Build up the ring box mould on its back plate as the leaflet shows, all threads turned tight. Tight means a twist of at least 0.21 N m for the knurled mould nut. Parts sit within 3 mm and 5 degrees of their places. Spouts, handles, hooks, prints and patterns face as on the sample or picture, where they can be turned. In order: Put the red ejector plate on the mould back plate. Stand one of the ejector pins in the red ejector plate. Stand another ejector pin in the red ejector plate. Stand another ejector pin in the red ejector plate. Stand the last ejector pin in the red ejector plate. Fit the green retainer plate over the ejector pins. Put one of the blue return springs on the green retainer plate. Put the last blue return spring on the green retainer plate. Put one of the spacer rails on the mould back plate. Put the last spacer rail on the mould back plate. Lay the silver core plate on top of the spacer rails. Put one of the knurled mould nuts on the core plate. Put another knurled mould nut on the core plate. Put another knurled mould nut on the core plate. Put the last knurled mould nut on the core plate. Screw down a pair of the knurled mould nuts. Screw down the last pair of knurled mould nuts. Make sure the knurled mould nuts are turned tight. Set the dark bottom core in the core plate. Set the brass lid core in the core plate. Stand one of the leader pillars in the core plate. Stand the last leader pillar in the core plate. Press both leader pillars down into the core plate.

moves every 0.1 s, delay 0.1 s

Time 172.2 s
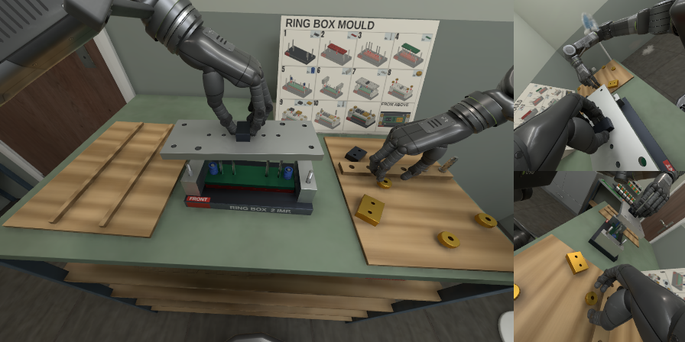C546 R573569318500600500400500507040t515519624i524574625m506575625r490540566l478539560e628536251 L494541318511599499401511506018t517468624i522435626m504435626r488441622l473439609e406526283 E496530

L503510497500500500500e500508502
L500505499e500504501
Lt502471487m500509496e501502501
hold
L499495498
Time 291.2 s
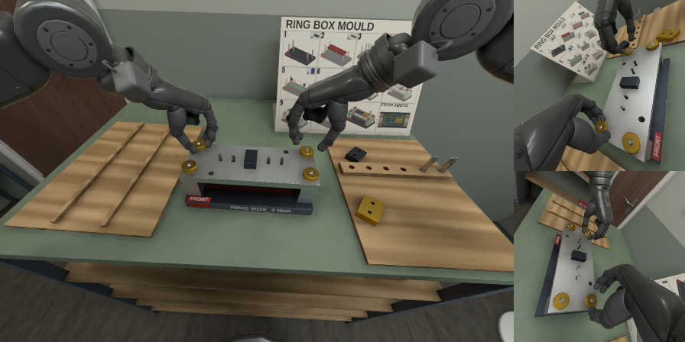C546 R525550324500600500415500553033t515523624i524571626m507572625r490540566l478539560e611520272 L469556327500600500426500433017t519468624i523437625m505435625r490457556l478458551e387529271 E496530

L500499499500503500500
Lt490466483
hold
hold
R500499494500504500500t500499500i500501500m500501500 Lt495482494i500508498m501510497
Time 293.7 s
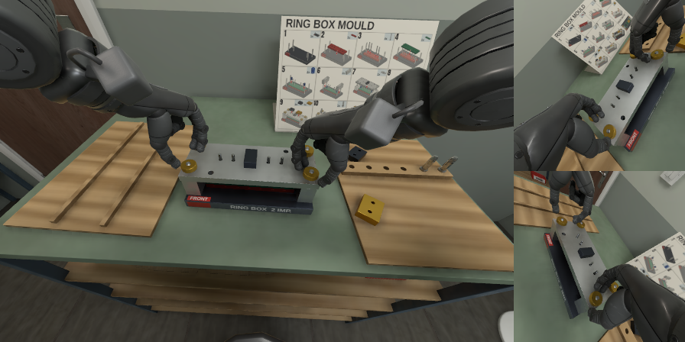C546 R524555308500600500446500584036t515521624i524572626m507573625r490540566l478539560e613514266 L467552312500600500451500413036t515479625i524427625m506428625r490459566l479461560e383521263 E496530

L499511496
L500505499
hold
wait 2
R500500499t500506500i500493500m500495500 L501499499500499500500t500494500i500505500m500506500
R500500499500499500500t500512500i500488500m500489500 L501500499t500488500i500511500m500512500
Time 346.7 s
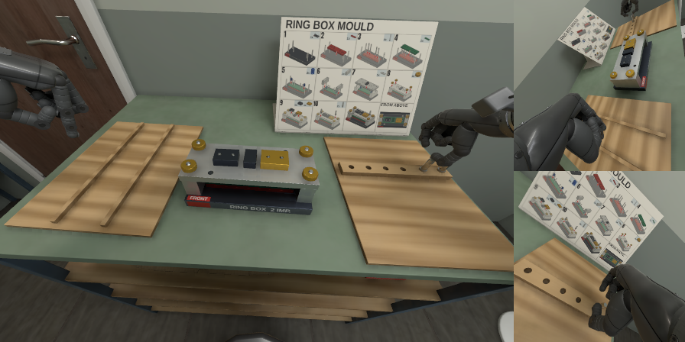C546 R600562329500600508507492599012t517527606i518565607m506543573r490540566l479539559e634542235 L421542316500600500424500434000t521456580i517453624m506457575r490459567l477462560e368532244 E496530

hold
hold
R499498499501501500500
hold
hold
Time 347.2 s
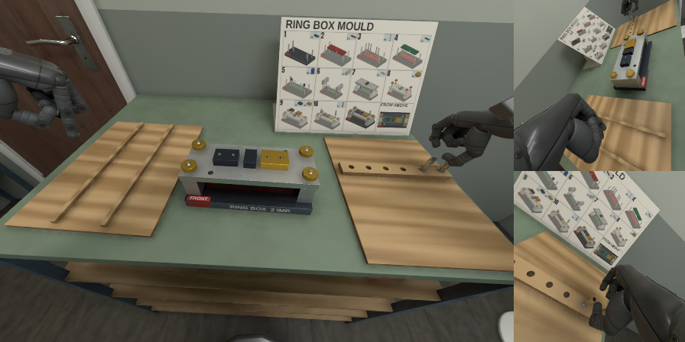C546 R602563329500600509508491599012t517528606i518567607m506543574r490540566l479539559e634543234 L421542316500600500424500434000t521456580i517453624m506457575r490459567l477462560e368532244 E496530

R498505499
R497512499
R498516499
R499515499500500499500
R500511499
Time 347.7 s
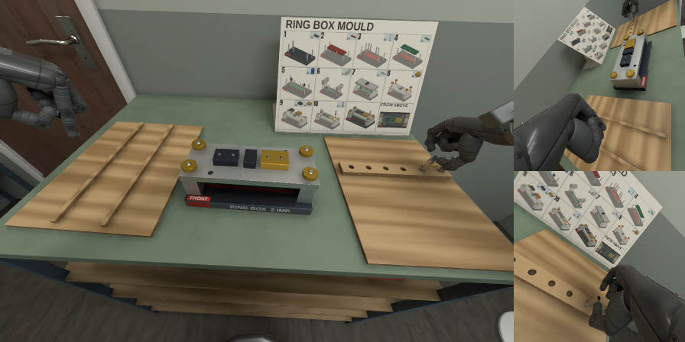C546 R601567329500600509508491599012t517528606i518567607m506543574r490540566l479539559e634544233 L421542316500600500424500434000t521456580i517453624m506457575r490459567l477462560e368532244 E496530

R500508499
hold
hold
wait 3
R499498500
R498498500
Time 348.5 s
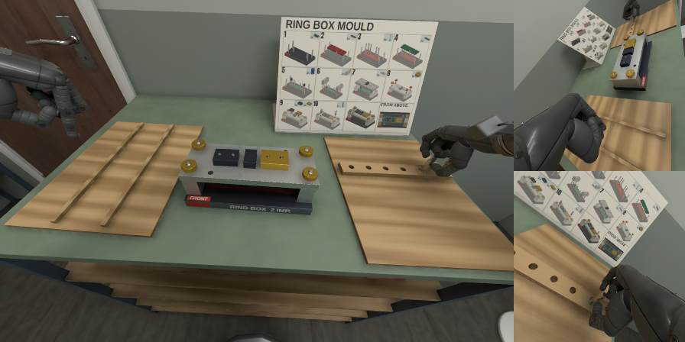C546 R601570329501600509508491599012t517528606i518567607m506543574r490540566l479539559e634545233 L421542316500600500424500434000t521456580i517453624m506457575r490459567l477462560e368532244 E496530

hold
hold
hold
Rt500505500i500495500
R500499498
Rt501504500
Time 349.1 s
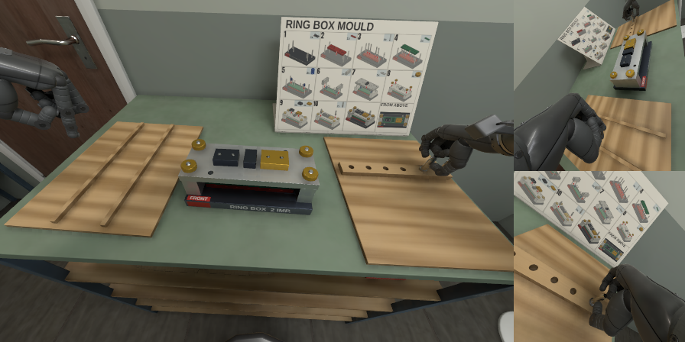C546 R601570329501600509508491599007t517531606i518564608m506543574r490540566l479539559e634545233 L421542316500600500424500434000t521456580i517453624m506457575r490459567l477462560e368532244 E496530

Ri501495500
Ri501495500
Rt500501500i501495500
Rt500503500i500495500
Rt500502500i500495500
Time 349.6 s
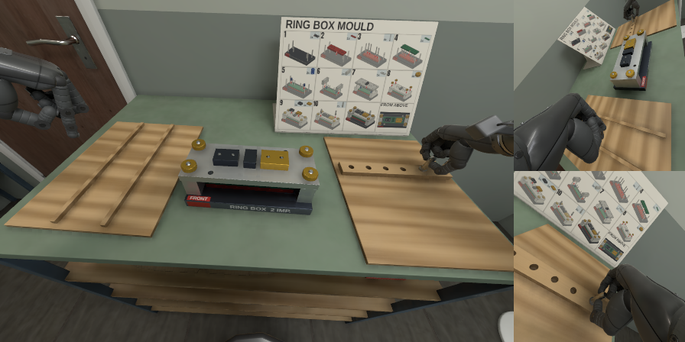C546 R601570329501600509508491599002t518533606i519557608m506543574r490540566l479539559e634545233 L421542316500600500424500434000t521456580i517453624m506457575r490459567l477462560e368532244 E496530

Rt500500499i500499499r500500499
Rt501503498i501497497m500500498r500500498l500500498
Rt501506497i501495496m500500497r500500497
Rm500500497r500500497l501500497
Rt500507497i501494497m500500497r500500497
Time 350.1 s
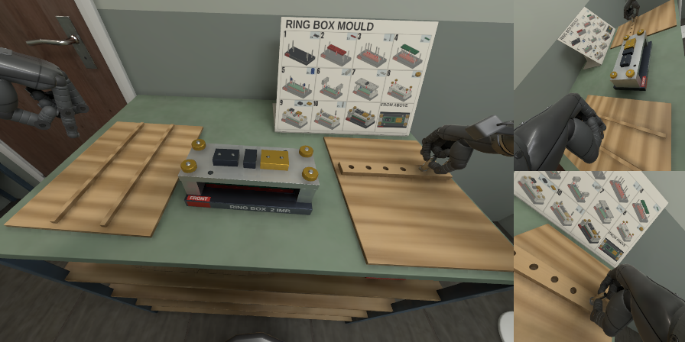C546 R601570329501600509508491599001t518534606i519557607m506543571r490540563l479540557e634545233 L421542316500600500424500434000t521456580i517453624m506457575r490459567l477462560e368532244 E496530

Rm500500497r500500497l501500498
Rt500505498i501495498m500500497r500500497l500500498
Rt500503499i500497499m500500497r500500497l500500498
Rm500500497l500500498
Rr500501498l500501498
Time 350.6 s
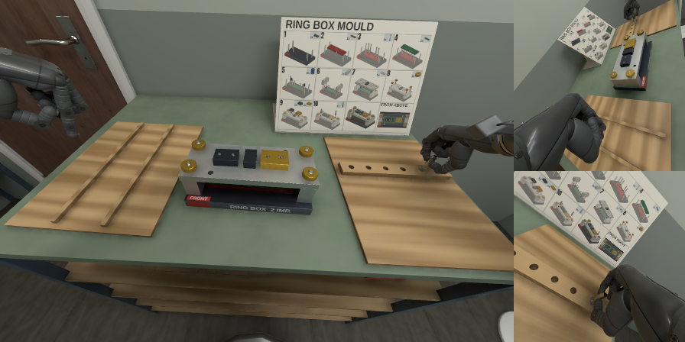C546 R601570329501600509508491599001t517534606i518557608m506543567r490540559l479540554e634545233 L421542316500600500424500434000t521456580i517453624m506457575r490459567l477462560e368532244 E496530

Rm500501498
hold
Ri501496498r499502499
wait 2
Rt500504498m500500499
Rl500501499
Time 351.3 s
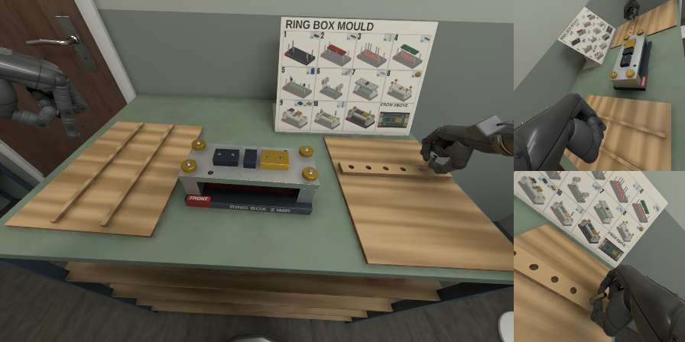C546 R601570329501600509508491599001t517534606i519557608m506544565r490542558l478541553e634545233 L421542316500600500424500434000t521456580i517453624m506457575r490459567l477462560e368532244 E496530

Rr500501499
hold
R500497499i501495498m500501499
R499487499r500500499l500500499
R496474499t501505498
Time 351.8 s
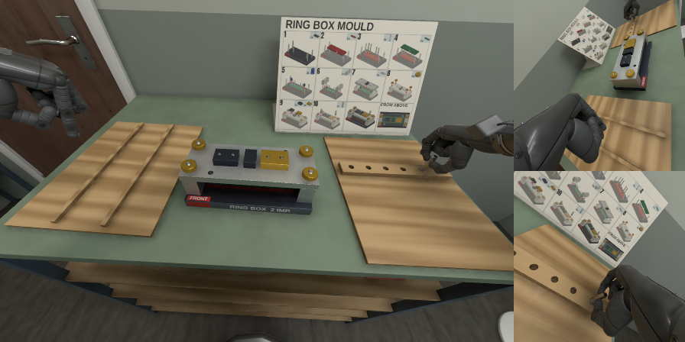C546 R601569329501600509508491599002t517534606i519556608m506545564r490543557l478542552e634544233 L421542316500600500424500434000t521456580i517453624m506457575r490459567l477462560e368532244 E496530

R483465497i500495497m500500499
R468464494e494480517
R454472492t501506497e493475520
R446481491i501494497e491474523
R443489490t501507496i502493496e489473524
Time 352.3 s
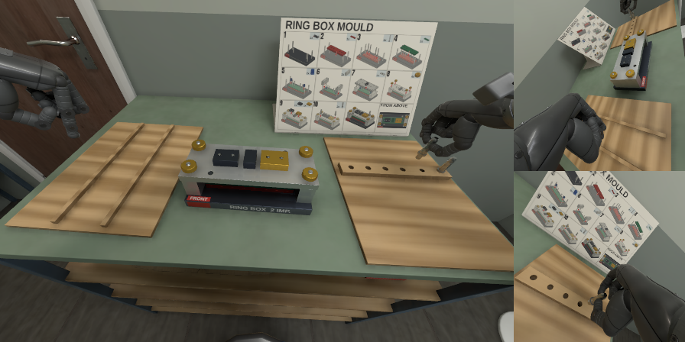C546 R585555327501600509508491599002t518534606i518556608m506545563r490543556l478542551e632535242 L421542316500600500424500434000t521456580i517453624m506457575r490459567l477462560e368532245 E496530

R443491490
R442490490i501493496
R443489490
R442489490
R443490491e470465530
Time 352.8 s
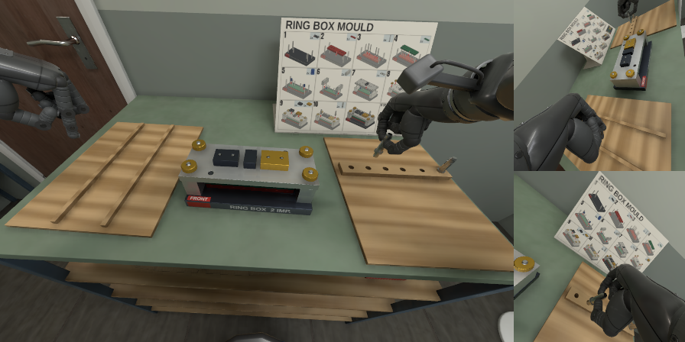C546 R556551323501600509508491599001t518534606i519556608m506545563r490543556l478542551e622521256 L421542316500600500424500434000t521456580i517453624m506457575r490459567l477462560e368532244 E496530

R442490491e465464529
R443489490e461466528
R444489490e458470527
R444489491e455471525
R443490490e451473523
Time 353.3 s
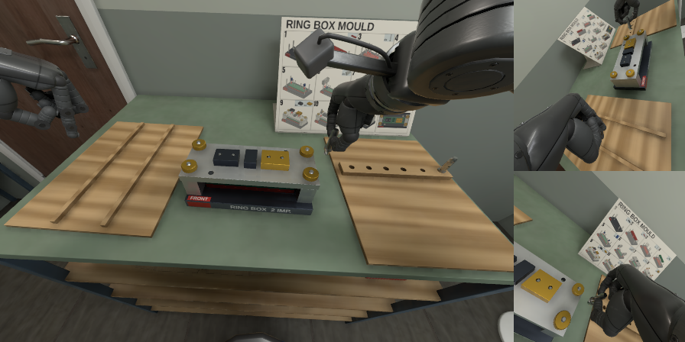C546 R527546318501600509508491599001t518534606i519556608m506545563r490543556l478542551e603504270 L421542316500600500424500434000t521456580i517453624m506457575r490459567l477462560e368532244 E496530

R443490490t500506497i501494497e449475519
R443490490t500505497i501495497e447478516
R444490491t500504498i501496498e447481513
R444489490e446483510
R445491490t500503498m500500501r500500501l501500501e446487507
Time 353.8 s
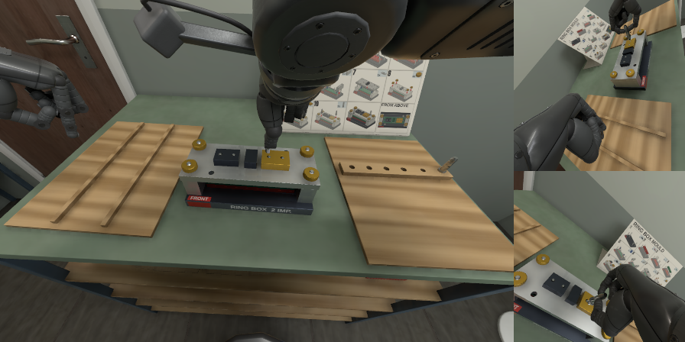C546 R499542314501600509508491599001t518534606i519556608m506545563r490543556l478542551e576492278 L421542316500600500424500434000t521456580i517453624m506457575r490459567l477462560e368532244 E496530

R446497490t500504498e446492506
R449505492e449497506
R465516494r500500499e464502506
R484524497i501495497m500500499l500500499
R498522498t501505498
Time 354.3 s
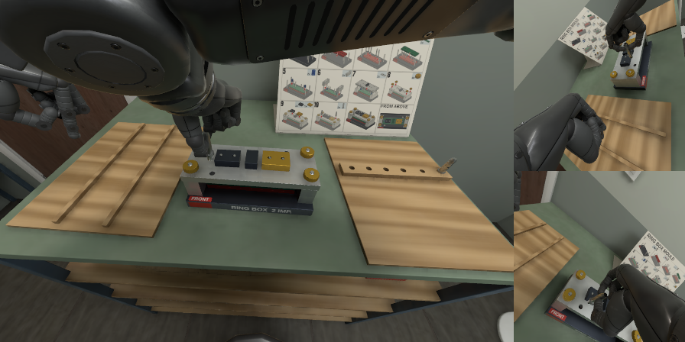C546 R478547311502600509508491599001t517534606i519556608m506545564r490543557l478542552e555491281 L421542316500600500424500434000t521456580i517453624m506457575r490459567l477462560e369532245 E496530

R501515499r500501499
R501506499
hold
hold
hold
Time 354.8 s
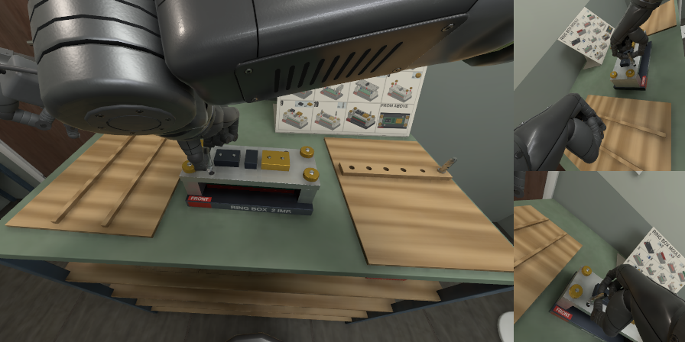C546 R478551311501600509508491599001t518534606i519556608m506545563r490543556l478542551e554493282 L421542316500600500424500434000t521456580i517453624m506457575r490459567l477462560e369532244 E496530

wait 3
R502499499
hold
R502499499
hold
hold
R502501499
R502502498
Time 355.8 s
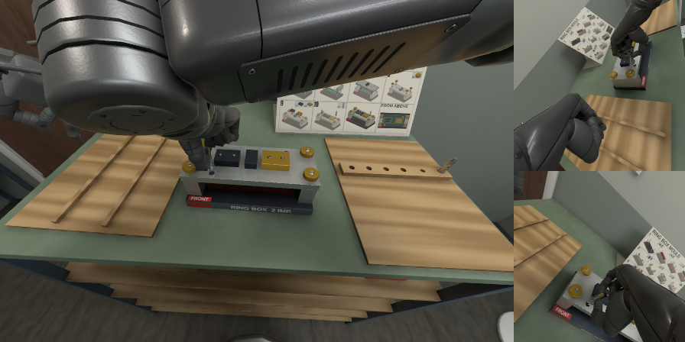C546 R478551311501600509508491599001t518534606i519556608m506545563r490543556l478542551e555493282 L421542316500600500424500434000t521456580i517453624m506457575r490459567l477462560e369532244 E496530

hold
R501500499
R501500499
R501501499
R501501499
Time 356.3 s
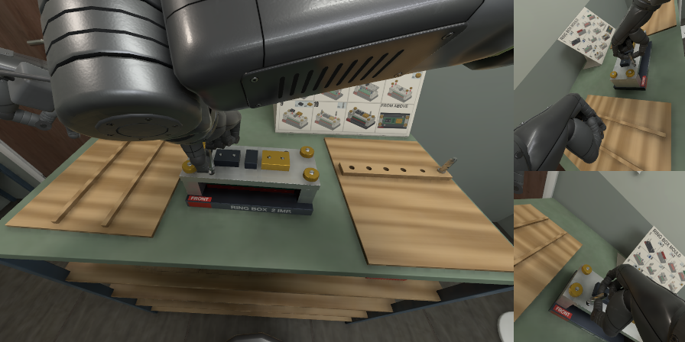C546 R478552311501600509508491599001t518534606i519556608m506545563r490543556l478542551e555493282 L421542316500600500424500434000t521456580i517453624m506457575r490459567l477462560e369532244 E496530

R501501499
R501501499
R501501499
hold
hold
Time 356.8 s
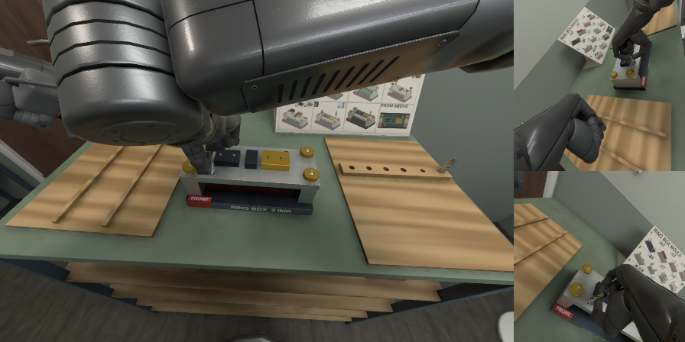C546 R478553311501600509508491599001t518534606i519556608m506545563r490543556l478542551e555493283 L421542316500600500424500434000t521456580i517453624m506457575r490459567l477462560e369532244 E496530

Rt500503498i500497498
R501501499m500500501r500499501l501500501
R501502499t500504498i500496498
R501502499t501503499m500499502
R501502500
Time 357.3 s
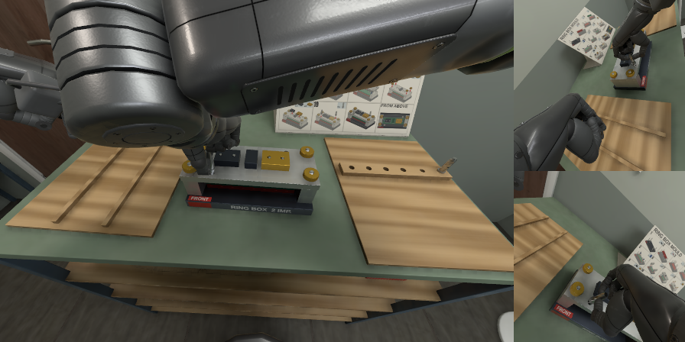C546 R478553311501600509508491599001t517534606i518557607m506545564r490542557l479542552e555494283 L421542316500600500424500434000t521456580i517453624m506457575r490459567l477462560e369532244 E496530

R501503500t501504498i501495498m500499500
Rt501505498i501494498m500501499
Ri501493497r500501499l500500499
Rt500506498m500501499
hold
Rt501507497
R501499499
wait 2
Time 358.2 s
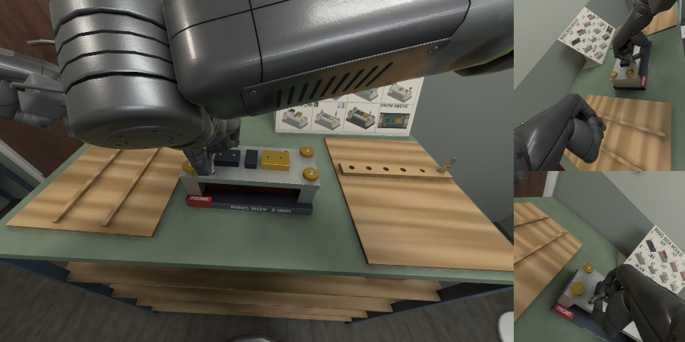C546 R478554311501600509508491599001t518534606i518557608m506545563r490543556l478542551e554494283 L421542316500600500424500434000t521456580i517453624m506457575r490459567l477462560e369532244 E496530

hold
hold
R501499499
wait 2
Rt500505498i501495498
Rt500501499i500498499
Rt500499500i500501500
Rt500498500i500502500
Rt500497500i500502500
Rt500497501i500503500
Rt500494501i499507500m500499502r500499502l500499501
Rt500496500i499507500m500499505r500498503l500499504
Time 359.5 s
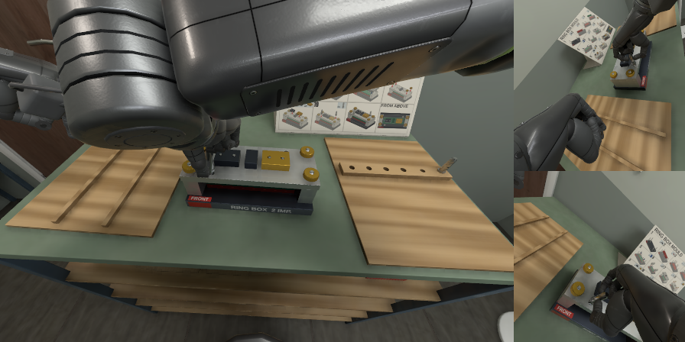C546 R478554311501600509508491599007t518531607i518560608m506545563r490543556l478542551e554494283 L421542316500600500424500434000t521456580i517453624m506457575r490459567l477462560e369532244 E496530

Rm500500506r500497504l500499503
Rm500500506r500499506l501499505
R503497499m500501505r500500504l500500503
R509492500m500500504r500500503l500500503
R518487501m500499504r500500502l500500502
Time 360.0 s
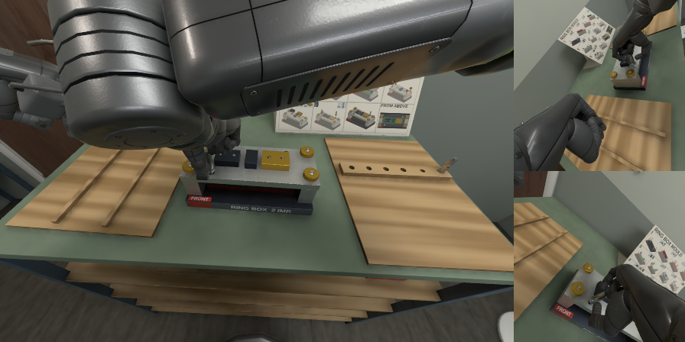C546 R479553311501600509508491599013t518527606i517566608m506545571r490541563l478540557e556494283 L421542316500600500424500434000t521456580i517453624m506457575r490459567l477462560e369532244 E496530

R535490504r500500502
R549497506r500500502
R558503507l501500501e556508494
R559504507e557511490
R558504507e555513487
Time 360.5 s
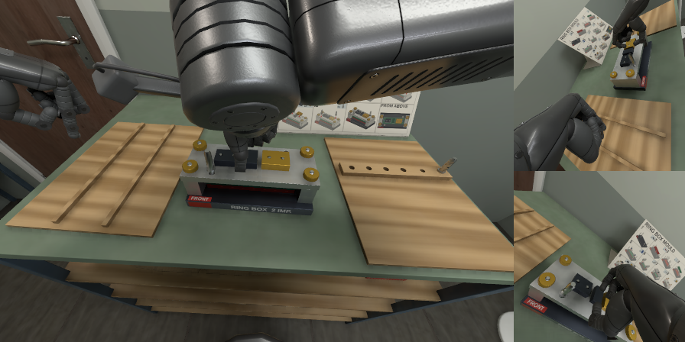C546 R502551314501600509508491599012t518527606i517566608m506543575r490541565l479540559e579496280 L421542316500600500424500435000t521456580i517453624m506457575r490459567l477462560e368532244 E496530

R557505507l500499501e556519486
R557504507500500500500e554521482
R558505507e553524478
R558505508e551526474
R558505507e548529472
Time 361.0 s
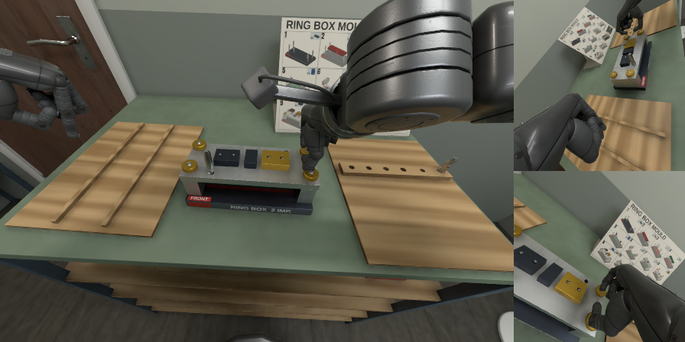C546 R527554317500600509508491599012t518527606i517566608m506543575r490541566l479539560e606507270 L421542316500600500424500434000t521456580i517453624m506457575r490459567l477462560e368532244 E496530

R558505507e545532470
R558504507e540533468
R557505507e535533467
R557505507
R557504507
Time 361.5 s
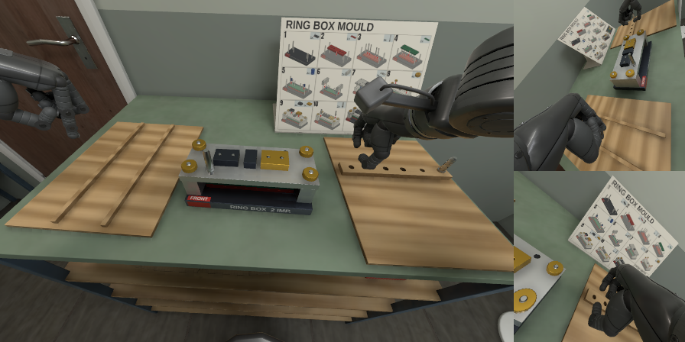C546 R559557322500600509507491599012t518527606i517566608m506543575r490541566l479539560e625524253 L421542316500600500424500434000t521456580i517453624m506457575r490459567l477462560e368532244 E496530

R557505507
R557505507
R557505507
R557505507
R557504507500499500500
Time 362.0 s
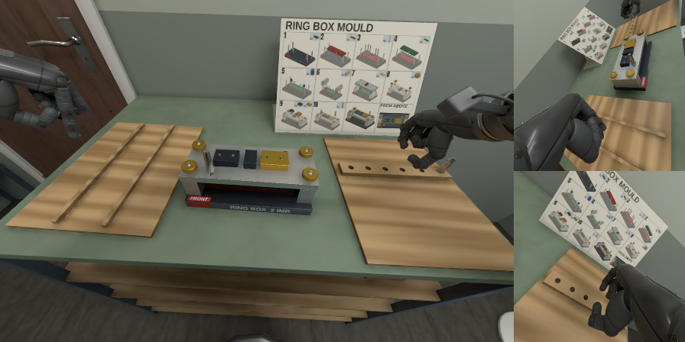C546 R584560325500600509508491599012t518527606i517566608m506543575r490541566l479539560e633539239 L421542317500600500424500434000t521456580i517453624m506457575r490459567l477462560e368532244 E496530

R556504507
R552504507
R544503505
R533502503
R517500501
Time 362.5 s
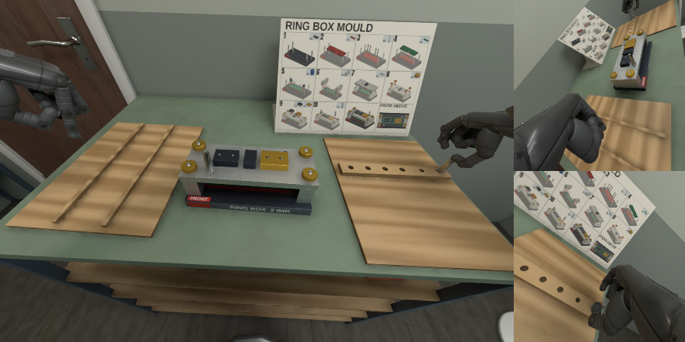C546 R610563329500600508507492599012t518527606i517566608m506543575r490541566l479539560e635545232 L421542317500600500424500434000t521456580i517453624m506457575r490459567l477462560e368532244 E496530

R505499500
hold
hold
hold
hold
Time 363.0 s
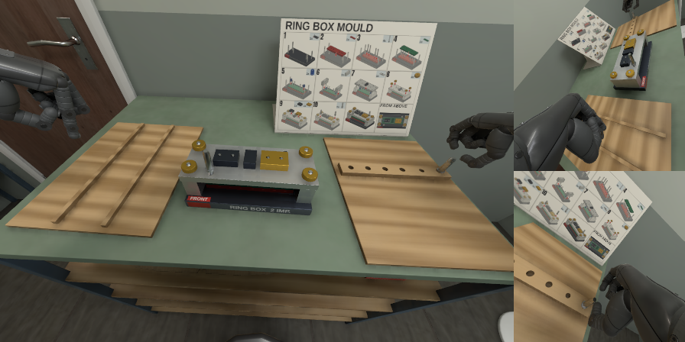C546 R613563329500600508507492599012t518527606i517566608m506543575r490541566l479539560e635546231 L421542317500600500424500434000t521456580i517453624m506457575r490459567l477462560e368532245 E496530

hold
R498498500
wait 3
R499506498
R499512498
R499516498
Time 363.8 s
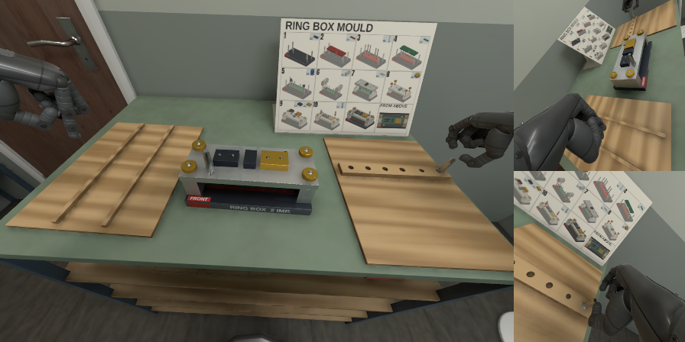C546 R612565329500600508507492599012t518527606i517566608m506543575r490541566l479539560e635546231 L421542317500600500424500434000t521456580i517453624m506457575r490459567l477462560e368532245 E496530

R500514499
R500511499
R500508499
hold
hold
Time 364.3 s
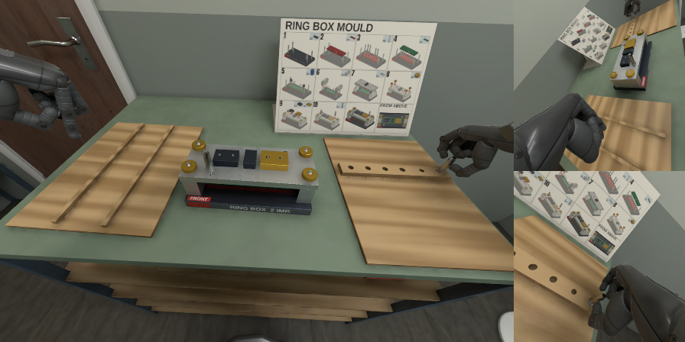C546 R612571329500600508507492599012t518527606i517566608m506543575r490541566l479539560e635547229 L421542317500600500424500434000t521456580i517453624m506457575r490459567l477462560e368532245 E496530

R499499499
hold
hold
Rt500505500i501495500
hold
Ri501495500
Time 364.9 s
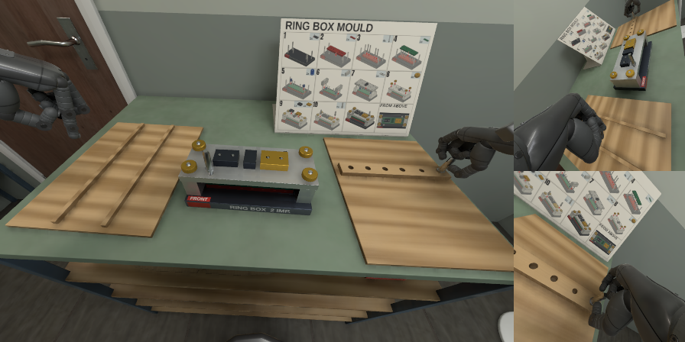C546 R612571329500600508507492599007t518531606i518563608m506543575r490541566l479539560e635547229 L421542317500600500424500434000t521456580i517453624m506457575r490459567l477462560e368532245 E496530

Rt500502500i500495500
Ri500495500
Rt500502500i500495500
Rt500503500i501495500
Rt500500499i500499499
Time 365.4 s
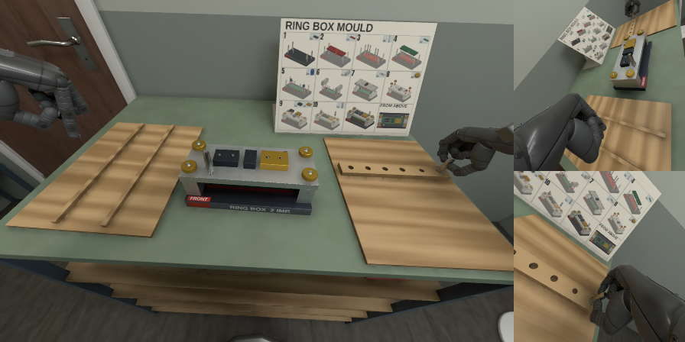C546 R612571329500600508507492599002t518533607i518557609m506543575r490541566l479539560e635547229 L421542317500600500424500434000t521456580i517453624m506457575r490459567l477462560e368532245 E496530

Rt500502498i500497497m500500498r500500499l500500499
Rt501505497i501495496m500500497r500500497l501500497
Rt501507497i501494497m500500497
Ri501493497m500500497r500500497l501501497
Rt500506497m500500497r500500497l501500497
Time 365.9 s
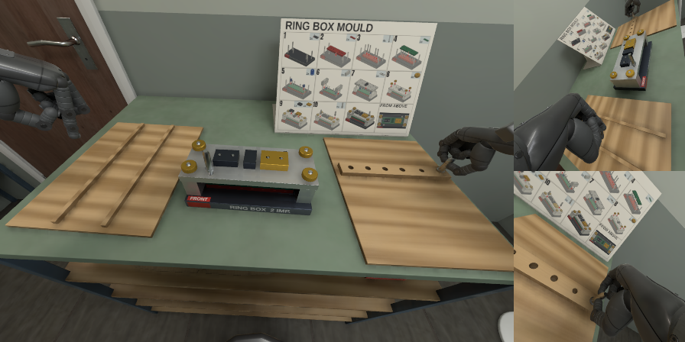C546 R612571329500600508507492599001t518534606i519556608m507544571r490540563l479539557e635547229 L421542317500600500424500434000t521456580i517453624m506457575r490459567l477462560e368532245 E496530

Rm500500497
Rm500500497r500500497l500500498
R500497499
R499487499m500500497r499501497l500500498
R497476499
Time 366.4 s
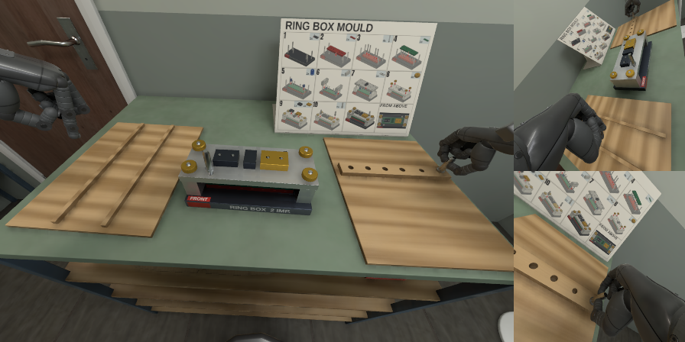C546 R612570329500600508507492599001t518534606i519556608m507544567r490540559l479539553e635547229 L421542317500600500424500434000t521456580i517453624m506457575r490459567l477462560e368532245 E496530

R486467499m500500497l500501498
R473465498
R458472498500500499500m500501498r500501499
R449481498
R445489498m500501499r500501499l500501499
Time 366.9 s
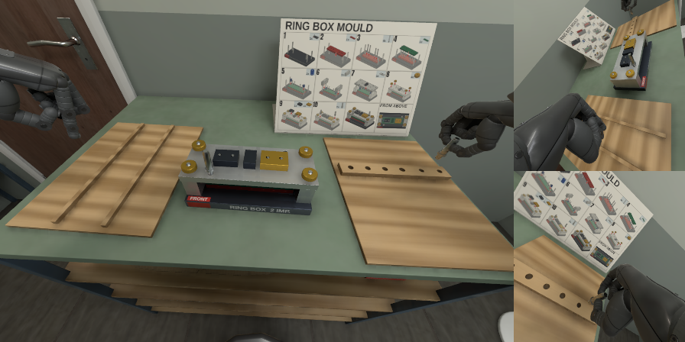C546 R597556329501600509507491599001t518534606i519556608m507544563r490542557l479540552e633540238 L421542317500600500424500434000t521456580i517453624m506457575r490459567l477462560e368532245 E496530

R445490498e491479525
R445491497e489476526
R446490497e485474529
R446491498e482474531
R446491498
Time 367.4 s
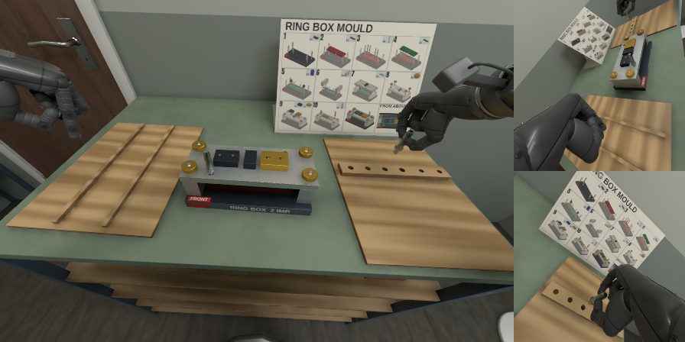C546 R570552328501600509507491599001t518534606i519556608m507545563r490542556l478541551e627529252 L421542316500600500424500434000t521456580i517453624m506457575r490459567l477462560e368532244 E496530

R445491498
R445490497
R445490497e468472532
R446490498e465472530
R446491498e461473529
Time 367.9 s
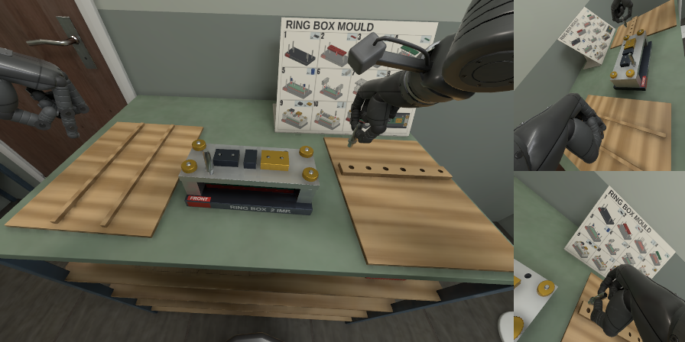C546 R543548327501600509507491599001t518534606i519556608m507545563r490542556l478541551e613515267 L421542316500600500424500434000t521456580i517453624m506457575r490459567l477462560e368532244 E496530

R446492498e459477528
R446493498e455478526
R449496498e456482523
R462504498
R476512498
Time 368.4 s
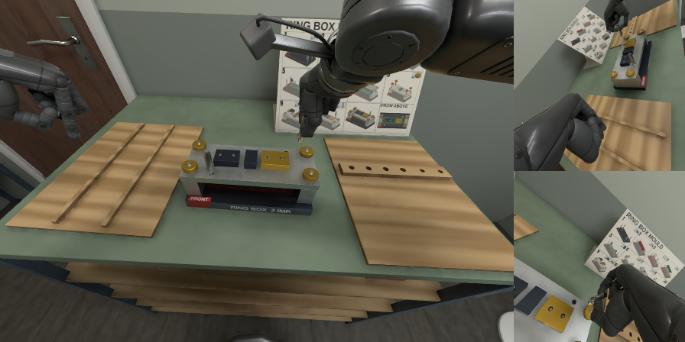C546 R518546327502600508507492599001t518534606i519556608m507545563r490542556l478541551e593505279 L421542316500600500424500434000t521456580i517453624m506457575r490459567l477462560e368532244 E496530

R490514499
R498511499
hold
hold
R501499499
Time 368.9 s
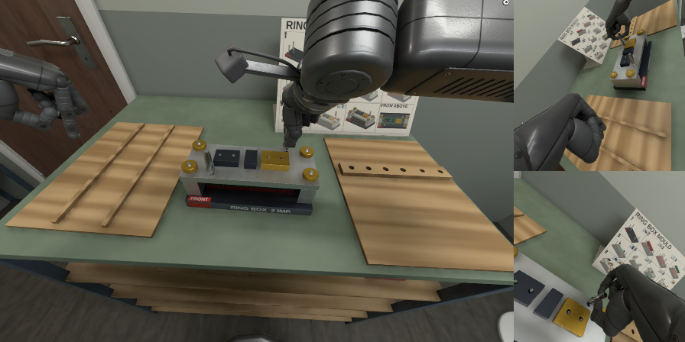C546 R515551327501600509507491599001t518534606i519556608m507545563r490542556l478541551e591507282 L421542316500600500424500435000t521456580i517453624m506457575r490459567l477462560e368532244 E496530

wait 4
R503499499
hold
hold
hold
R501500499
R502501499
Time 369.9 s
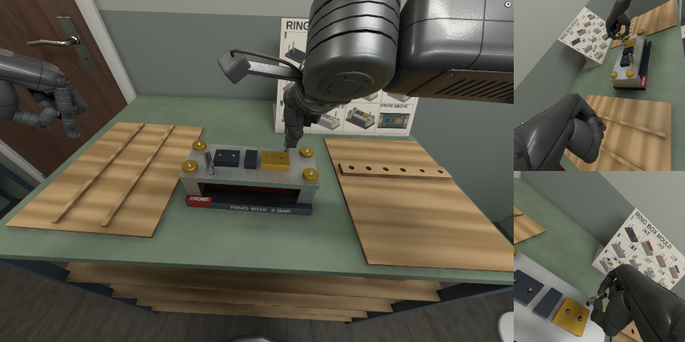C546 R515551327501600509507491599001t518534606i519556608m507545563r490542556l478541551e591507282 L421542316500600500424500434000t521456580i517453624m506457575r490459567l477462560e368532244 E496530

hold
R502500499
R501500499
R501501499
R501501499
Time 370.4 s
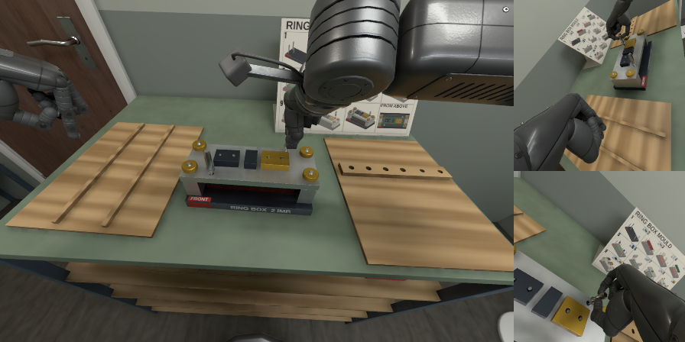C546 R515552327501600509507491599001t518534606i519556608m507545563r490542556l478541551e592508282 L421542316500600500424500434000t521456580i517453624m506457575r490459567l477462560e368532244 E496530

R501501499
R501501499
R501502499
hold
hold
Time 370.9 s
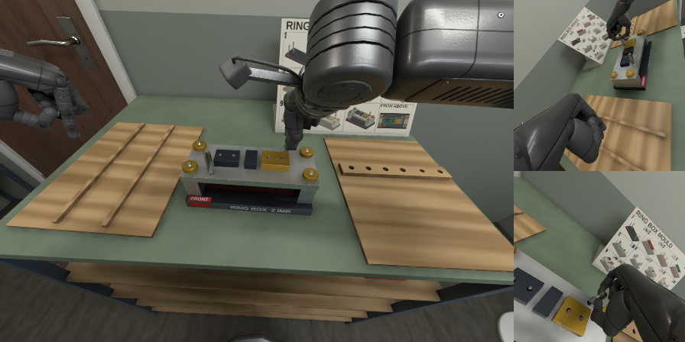C546 R515553327501600509507491599001t518534606i518556608m507545563r490542556l478541551e592508282 L421542316500600500424500434000t521456580i517453624m506457575r490459567l477462560e368532244 E496530

hold
R501498499
R501495499
R501495499
Rt501505497i501494497r500501499
